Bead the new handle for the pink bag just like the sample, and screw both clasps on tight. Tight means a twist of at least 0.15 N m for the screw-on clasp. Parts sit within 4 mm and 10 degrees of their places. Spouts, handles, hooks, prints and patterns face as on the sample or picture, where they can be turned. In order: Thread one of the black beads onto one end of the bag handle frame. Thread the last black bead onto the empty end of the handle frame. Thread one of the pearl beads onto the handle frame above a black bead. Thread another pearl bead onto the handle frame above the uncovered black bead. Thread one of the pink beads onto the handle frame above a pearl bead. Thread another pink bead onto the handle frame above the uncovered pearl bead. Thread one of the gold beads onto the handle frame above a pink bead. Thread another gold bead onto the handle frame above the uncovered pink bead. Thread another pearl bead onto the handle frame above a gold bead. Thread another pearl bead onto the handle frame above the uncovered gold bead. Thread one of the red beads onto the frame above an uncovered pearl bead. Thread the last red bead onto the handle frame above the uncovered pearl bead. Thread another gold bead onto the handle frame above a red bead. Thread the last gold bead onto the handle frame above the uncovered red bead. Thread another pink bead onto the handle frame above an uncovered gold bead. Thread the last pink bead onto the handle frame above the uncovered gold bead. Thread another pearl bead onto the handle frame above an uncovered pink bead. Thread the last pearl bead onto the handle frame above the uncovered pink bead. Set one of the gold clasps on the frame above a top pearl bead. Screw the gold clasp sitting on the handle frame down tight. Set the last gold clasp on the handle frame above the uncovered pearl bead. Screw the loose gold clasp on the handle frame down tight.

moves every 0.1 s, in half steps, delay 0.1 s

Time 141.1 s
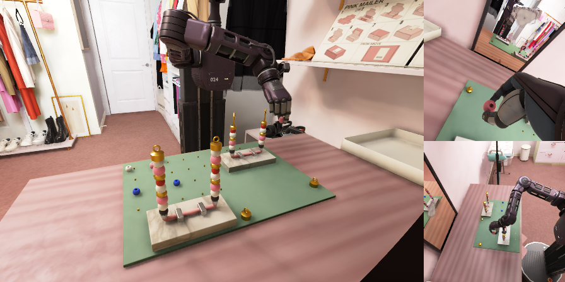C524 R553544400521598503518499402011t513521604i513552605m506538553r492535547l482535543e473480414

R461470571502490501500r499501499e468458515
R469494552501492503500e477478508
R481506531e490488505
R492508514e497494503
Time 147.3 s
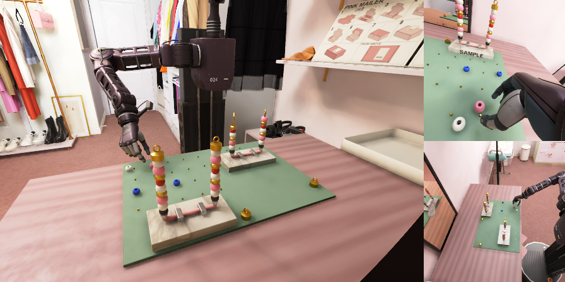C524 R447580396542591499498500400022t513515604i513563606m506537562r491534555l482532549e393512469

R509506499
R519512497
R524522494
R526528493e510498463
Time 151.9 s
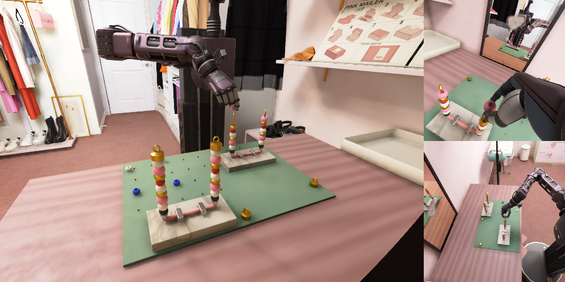C524 R518539402538591517541500409011t513522605i513553605m506538553r492535548l482535543e424498424

R502522501
R502536501
R501544503
R501546503
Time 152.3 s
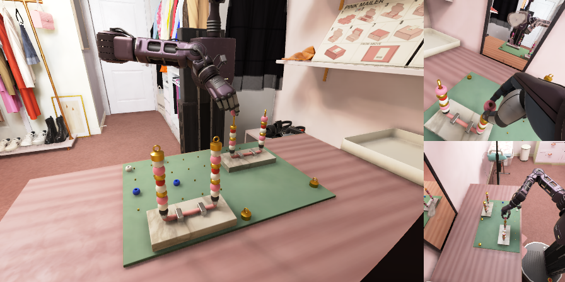C524 R518546401538591517541500409011t513522605i513552605m506538553r492535548l482535543e424501423

R501542503
R501526503
R501512503
hold
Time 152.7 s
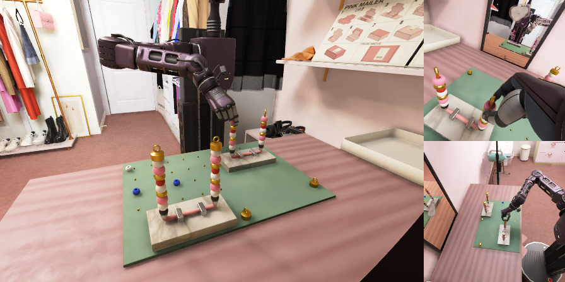C524 R518552402538591517541500409011t513522605i513553605m506538553r492535548l482535543e425503423

hold
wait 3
R501498503
hold
R499498502
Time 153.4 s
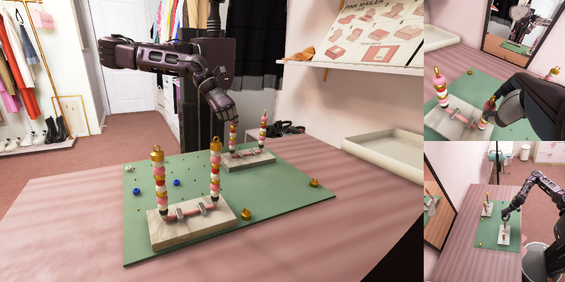C524 R518552402538591517541500409011t513522605i513553605m506538553r492535548l482535543e425503423

hold
hold
hold
Rt501505499i501496499
R499502502t499500500i500499500
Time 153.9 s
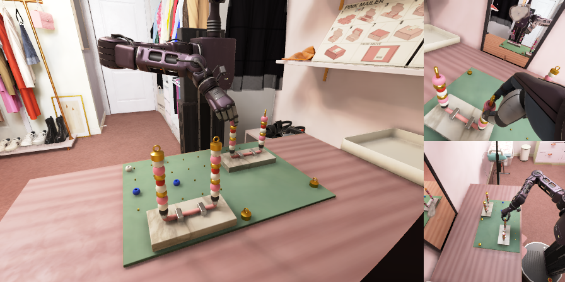C524 R518552402538591517541500409011t513522605i513553605m506538553r492535548l482535543e424503423

Rt500498500i500502500
R496502500t500496500i500504500
R484502496t500493500i500508500m500500502r500500502l500500501
R471504493500502500500t500495500i500507500m500500505r500499503l501498502
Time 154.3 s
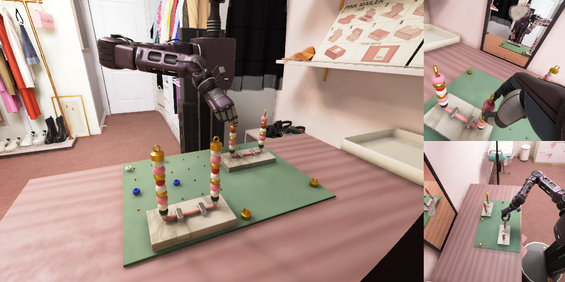C524 R516552401538591517540500409017t513518605i513558606m506538554r492535548l482535543e423504424

R446510490500506500500t500498500l500499502
R423518489500512500500t499500500i500501500m499500505r500499505l501498503
R406526489500516500500t499501500m499499504l500499504
R399530490500516500500m500499504
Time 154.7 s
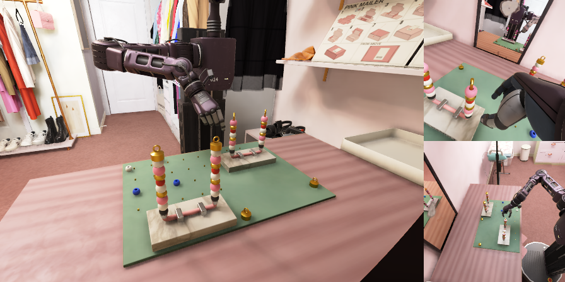C524 R502556398540591514534500406021t513516605i513562606m505537560r492533553l482533547e412506433

R397534494500518500500m500500502
R397534494499518502500m500500501r500500501l500500501
R397534494499518502500m500500501
R395536493499516502500l501500501
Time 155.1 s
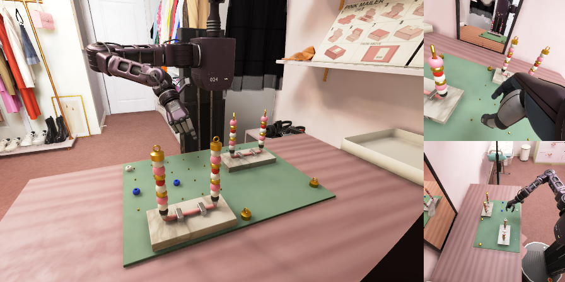C524 R484562397541591510524499403020t512517605i513562606m505537562r492533555l482532549e403508445

R395536493500516500500e467504573
R398536492502518501500e474506565
R398534492500520500500e478506560
R400534493500520500500e484504552
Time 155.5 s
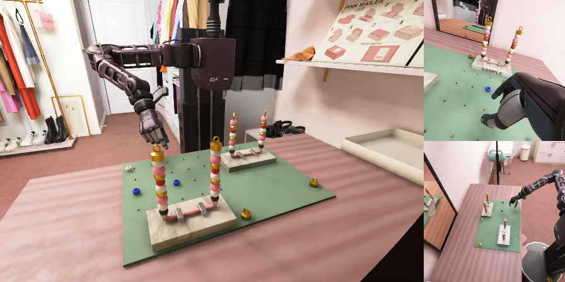C524 R460570395542591504510500401020t512517605i513562606m505537562r492533555l482532550e395509462

R397534494500520500500
R398534492499520502500
R402534494499520502500
R414530494499518502500
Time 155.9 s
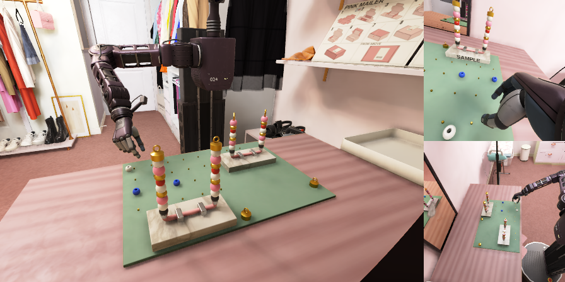C524 R439577393542591498496500400020t512517605i513562606m505537562r492533555l483532550e392508470

R433524495502514501500
R457516496502508501500
R479506498499504502500
R494500500
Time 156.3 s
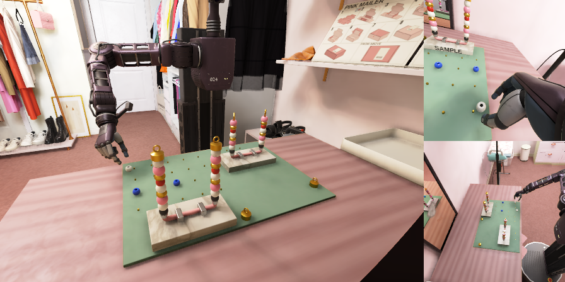C524 R429580392542591496490500401020t512517605i513562606m505537562r492533555l483532550e392507471

hold
hold
R504500500
hold
hold
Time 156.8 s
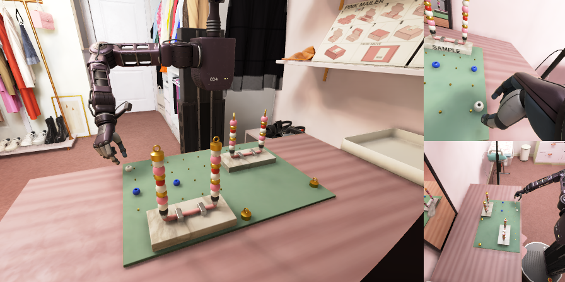C524 R428580392541591495489499401020t512517605i513562606m505537562r492533555l483532550e392507471

R510506497
R519514497
R524524492
R527528491
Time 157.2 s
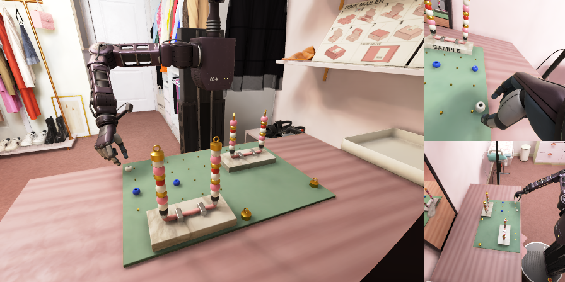C524 R430582391541591495489500401020t512517605i513562606m505537562r492533555l483532550e393508469

R520528493
R514524497
R506514500
hold
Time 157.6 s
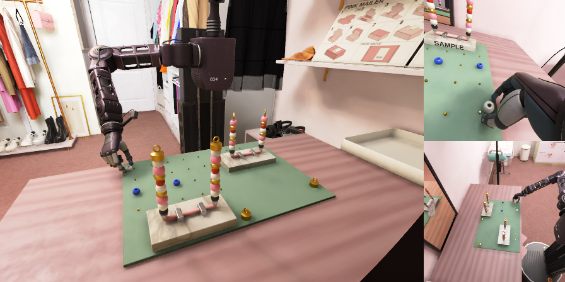C524 R433588390541591495489500401020t512517605i513562606m505537562r492533555l483532550e394511466

hold
hold
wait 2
R504502500
hold
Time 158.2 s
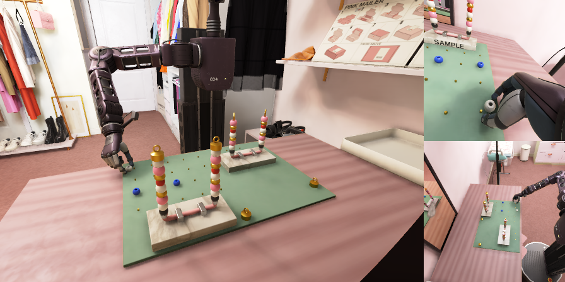C524 R433588390541591495489500401020t512517605i513562606m505537562r492533555l483532550e394511465

hold
hold
Rt500506500i500494500
hold
Rt500506500i500493500
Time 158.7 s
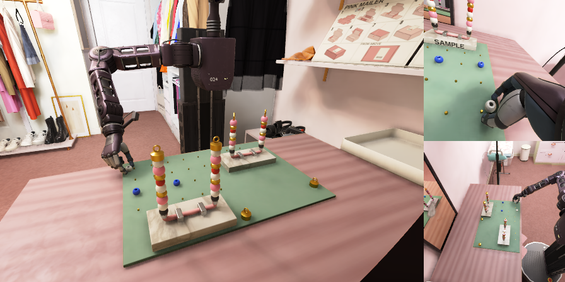C524 R434588390541591495489500401015t513520605i513558606m505537562r492533555l483532550e394511465

Rt500506500i500493500
Rt500506500i500494500
Rt500507499i501493499
Rt500505499i501496499
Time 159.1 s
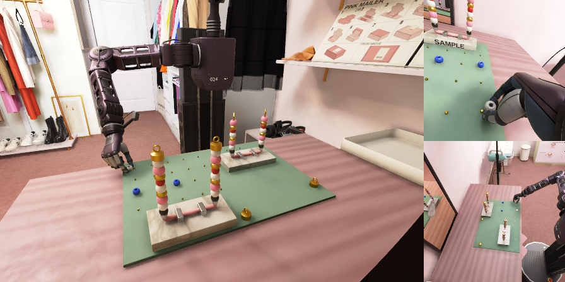C524 R434588390541591495489500401010t513523606i513553606m505537562r492533555l483532550e394511465

Rt500509497i501492497m500500498r500501499l500501499
Rt500510497i501491497m500500497r500500497l500500498
R503498499t500508498i501494498
R503492499t500506499i501495499m500500497r500500498l500500498
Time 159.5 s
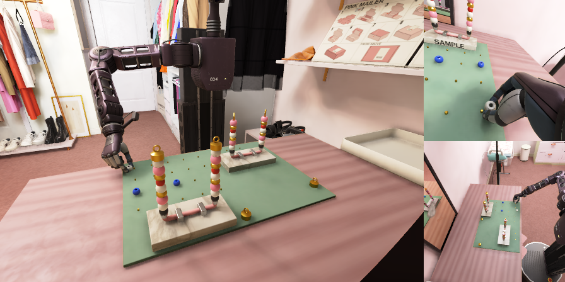C524 R434588390541591495489500401008t513523605i513552605m505537560r492534553l482533548e394511465

R506480500m500500497r500501498
R514468501500498500500
R536454506500496500500l500501499
R560442506500492500500
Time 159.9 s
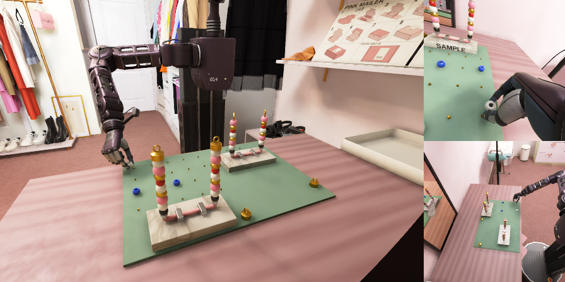C524 R436582390541591496491500400009t513523605i513552606m505537557r492534551l482533547e393510467

R583438509500490500500
R594440511500488500500t501507498
R599444511501488498500t501508498i500493498r500500499
R599444511501488498500i501492498m500500499l500500499
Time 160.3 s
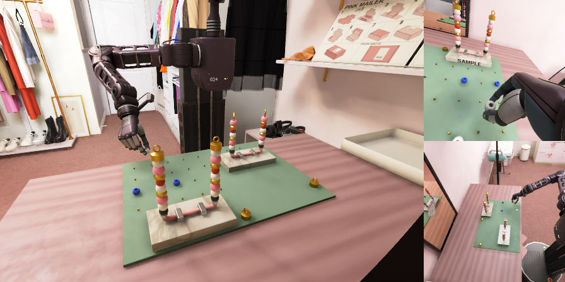C524 R454570392542591499498500400008t513524605i513552606m505537557r492535551l482534546e394509465

R600444513500488500500t501509497i501491497m500500498r500501498l500500498
R597442515500488500500t502510497i502490497
R597442516500488500500m500500498r500501498l500501498
R597440516500490500500m500500498
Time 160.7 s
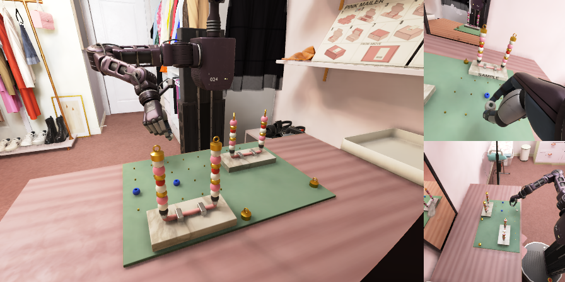C524 R473559395542591502506500400008t513524604i513552606m506537555r492535549l482534544e398508455

R596440518500490500500t501510498r499501498
R598440519500490500500
R599444522500490500500m500501499l500500499
R599448522501490498500
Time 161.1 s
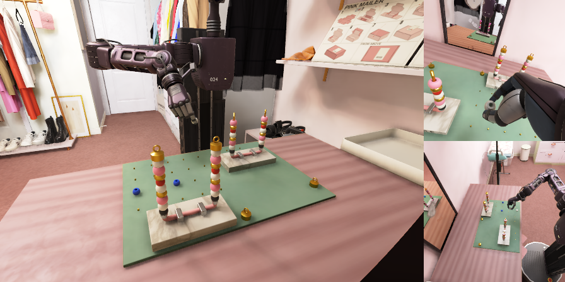C524 R492547399541591505513500401008t513524605i514552606m506537554r491536547l481535543e406505440

R600454524501492498500e567458428
R604458526500492500500e581448426
R606468526500492500500
R608480527500494500500
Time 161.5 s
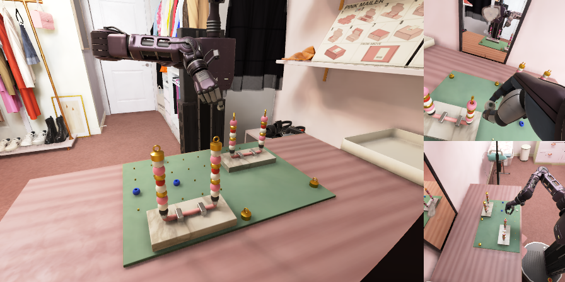C524 R513538404541591508518500402009t513524605i514552606m506538553r491536547l481535543e422496425

R609490530500494500500
R609498530500494500500
R602506529e609486459
R593510526499496497500e600492470
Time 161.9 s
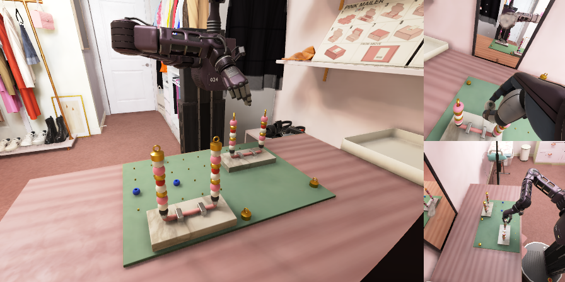C524 R534538410540591509522500402009t513524605i514552606m506538553r491536547l481535543e445492415

R574512520499496497500i501492497e576496481
R550510515500496500500t500506498i500495498m500500501r500499501l501500501e551494490
R523504507500498500500m500499502r500499502l501500502e527494498
R507500503i500495499m500499503l501499502e506494500
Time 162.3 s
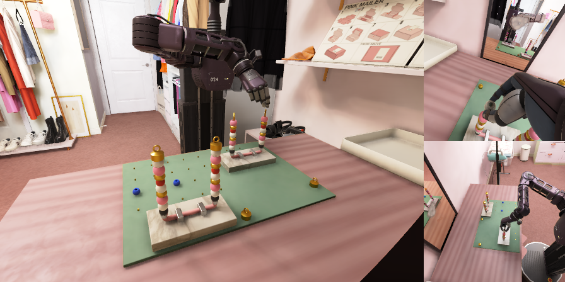C524 R545540413540591510524500403009t513524605i513552605m506538554r491536548l482535543e457491412

Rt501506499r500499502l500499502
hold
hold
hold
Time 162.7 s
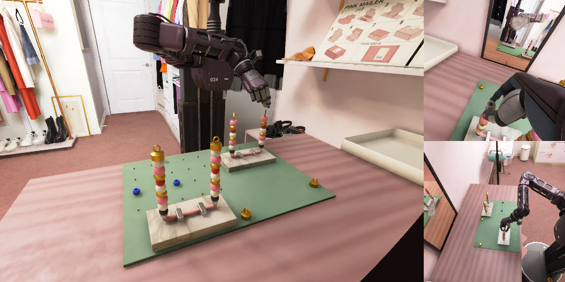C524 R545540413541591510524500403009t513524605i513553606m506537556r491535550l481534545e457491412

hold
R500498504
hold
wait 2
R501508503
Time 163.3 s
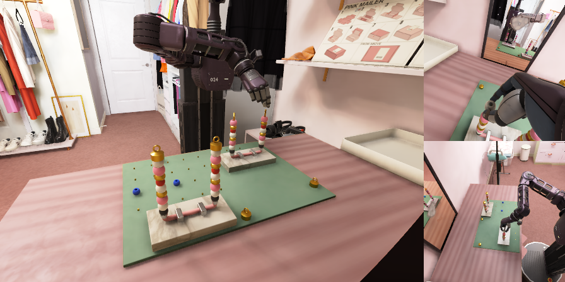C524 R545540413541591510524500403009t513524605i513553606m506537556r491535550l481534545e457491412

R501516503
R501524503
R501526503
R501528503
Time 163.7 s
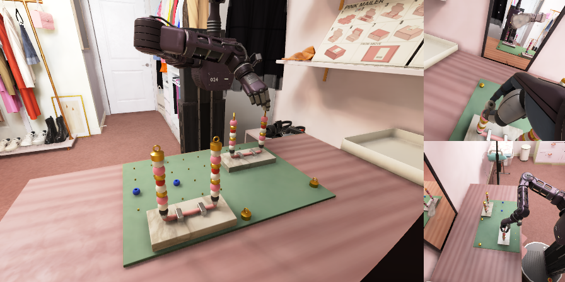C524 R545544413541591510524500403009t514524605i513553606m506537556r491535550l481534545e457493412

R501528503t499505499i501493498m500500501r500500501l501500501
R501518503
hold
hold
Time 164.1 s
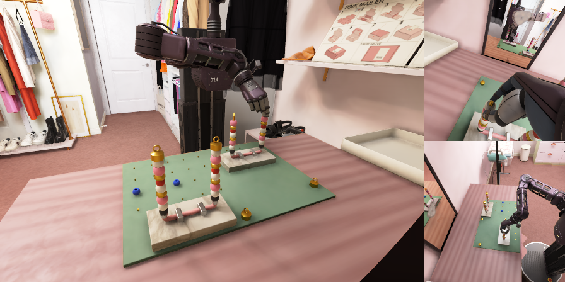C524 R545548413541591510524500403009t513524605i513552606m506537557r491535551l482534546e458496411

hold
Rt500503499i500497499
R499500502t501500500i500499500
R497502501t500498500i500502500
R496502500t500496500i500504500
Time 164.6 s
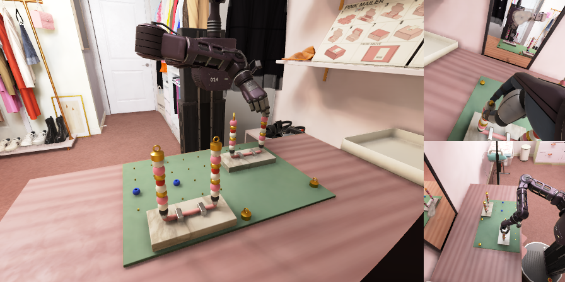C524 R545548413541591510524500403010t514523605i513553606m506537557r491535551l482534546e457496411

R486494499t499491500i500510500m500500501r500500501l500500501
R471486493t499494500i500508500m500500502r500499502
R448472484t500497500r500499503l500500501
R428462476500498500500m500500504l500500501e409478529
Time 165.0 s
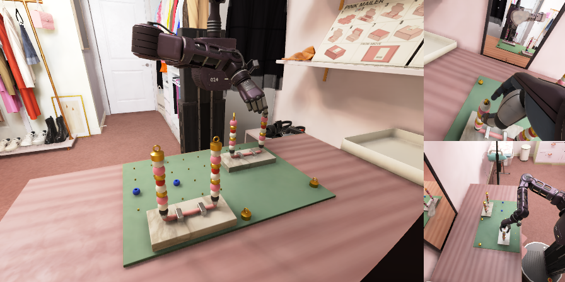C524 R540546411541591510524500403021t513516605i513562606m506537558r491534552l482534547e450496413

R410460471500496500500t500501500l500500501e389480542
R400466471i500499500r500500502l500500501
R392484475499496502500l500500501
R391504481499496502500
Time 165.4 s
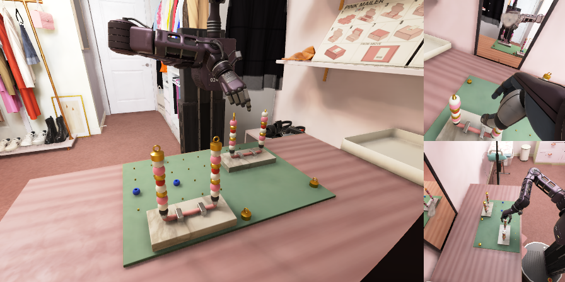C524 R522539405541591511526500403020t513517605i513562606m506537562r491534555l482534548e427494422

R393524488500496500500l501500501
R397540494500496500500
R399552499
R404556503499496502500l500499501
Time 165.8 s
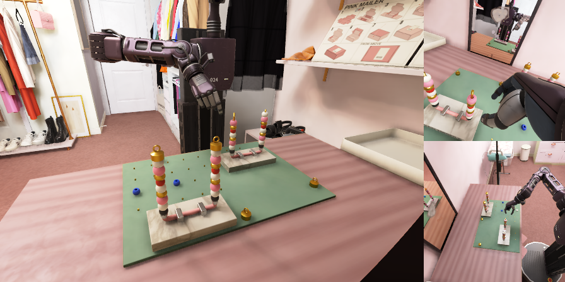C524 R500545403541591512529499404020t513517605i513562606m506537562r491534556l482533549e408503438

R405562506
R407566507
R407568507502498501500
R409566507
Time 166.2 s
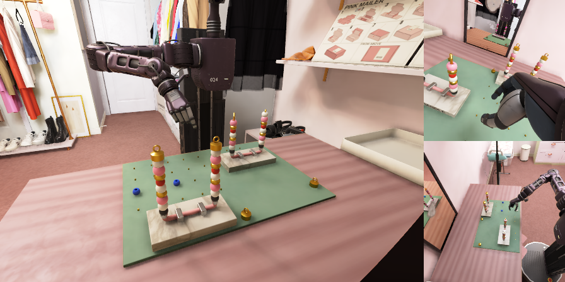C524 R483556403540591512530499405020t513517605i513562606m506537562r491534556l482533550e399508452

R410568505500498500500e473514573
R412568506499498502500e480510561
R416566506e489508543
R423562504499498502500e493500529
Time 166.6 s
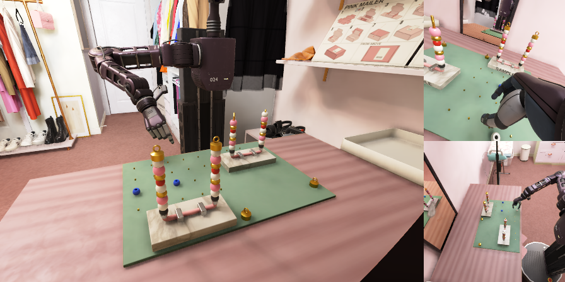C524 R462571405540591513532500405020t513517605i513562606m506537562r491534556l482532550e393511468

R442548501
R461532500
R482516502
hold
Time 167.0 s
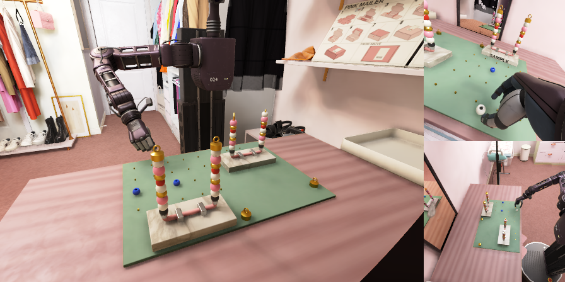C524 R451580405540591513532500405020t513517605i513562606m506537562r491534556l482532550e392511471

hold
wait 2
R504500500
R507500498
hold
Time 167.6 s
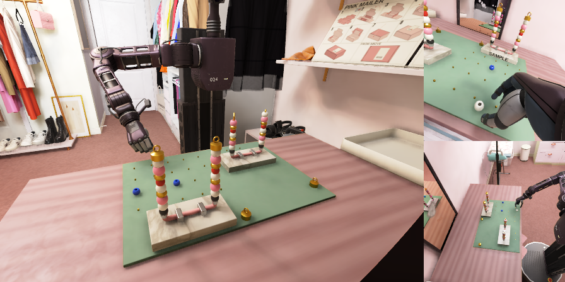C524 R451580405540591513532500405020t513517605i513562606m506537562r491534556l482532550e392511470

hold
hold
R510506502
R516512502
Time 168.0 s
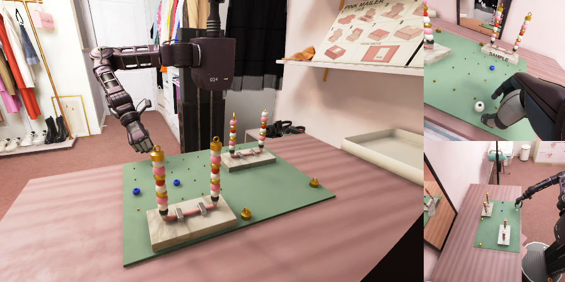C524 R451581405540591513532500405020t513517605i513562606m506537562r491534556l482532550e393511470

R523522501
R525528501
R521530502
R514526501
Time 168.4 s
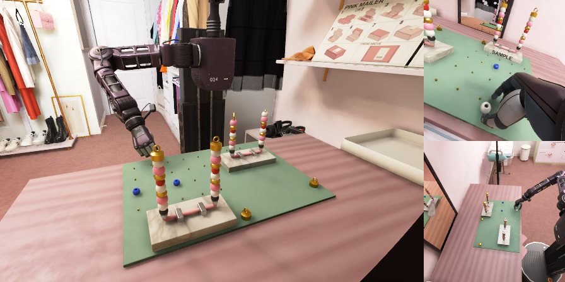C524 R456586405540591513532500405020t513517605i513562606m506537562r491534556l482532550e394511464

R508516501
hold
hold
hold
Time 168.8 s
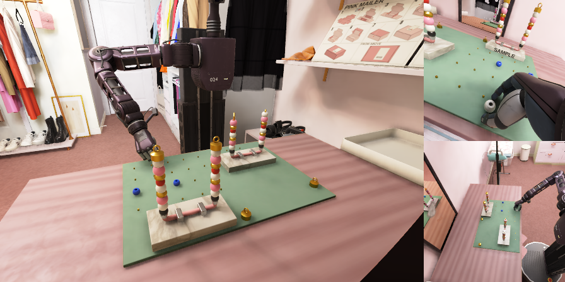C524 R456588405540591513532500405020t513517605i513562606m506537562r491534556l482532550e395511463

Rt500506500i500493500
hold
Rt500506500i500493500
Rt500505500i501493500
Rt500505500i501493500
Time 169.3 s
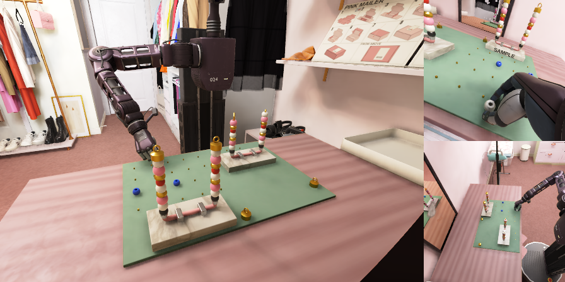C524 R456588405540591513532500405011t513523605i513555606m506537562r491534556l482532550e395511463

Rt500502499i500496499
Rt500507498i500493497r500500499l500500499
Rt500511497i501490496m500500497r500500497l501500498
R504498501t501511497
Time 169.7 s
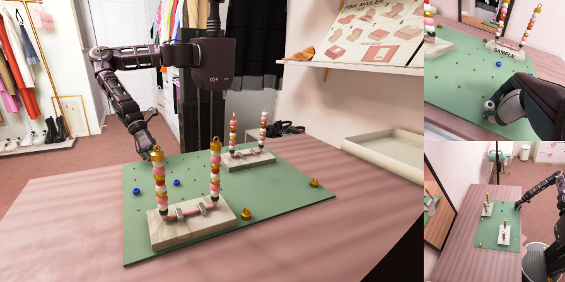C524 R456588405540591513532500405009t513523605i513552606m506537562r491534555l482533550e395511463

R504494501t501511497l501501498
R504486501m500500497r500500498l501500498
R506476500r500500498
R519460501m500500497r500500498l500500498
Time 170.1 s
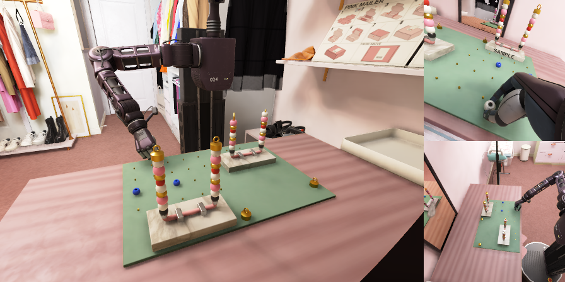C524 R456586405540591513532500405008t513524605i513552605m506537558r492534552l483533547e394511464

R539442498500498500500
R558432495500496500500m500500498r500500498l500500498
R576430493500494500500
R586432493m500500498r500501498l500501498
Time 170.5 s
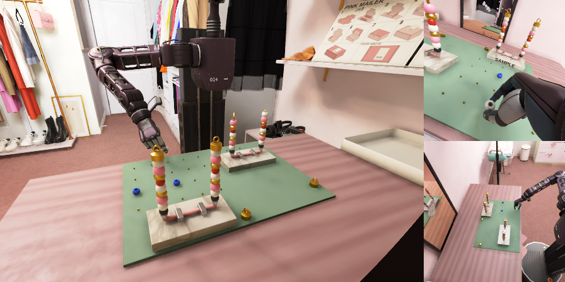C524 R464575405539591514534500406008t513524605i513552605m506537555r492533550l482533545e395511463

R588434494500496500500
R590432495500496500500
R588432494500494500500m500501499r500501499l500501499
R588432494
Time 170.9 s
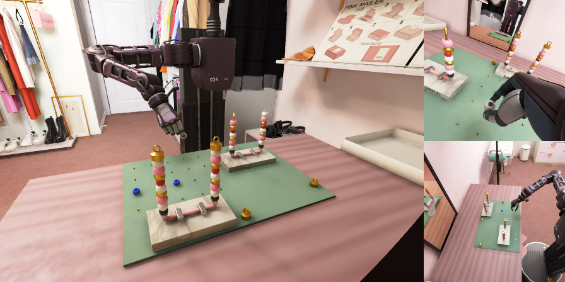C524 R482561403539591515537500407008t513524604i513552605m506537554r492534549l482534543e400508450

R588432496501496498500
R589432496
R589432496500496500500t502510497r500501499
R589442496
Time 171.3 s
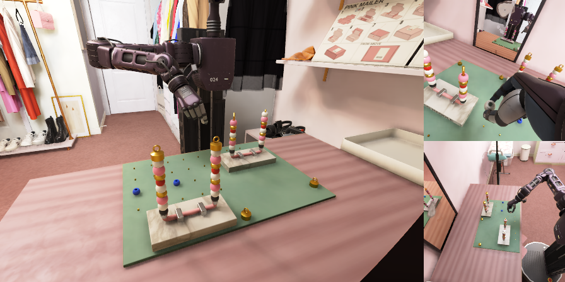C524 R499547402539591516539500408008t513524604i513552605m506538553r492535548l482535543e410502436

R589454496498498499500e567462438
R578472498
R558488501
R534498501
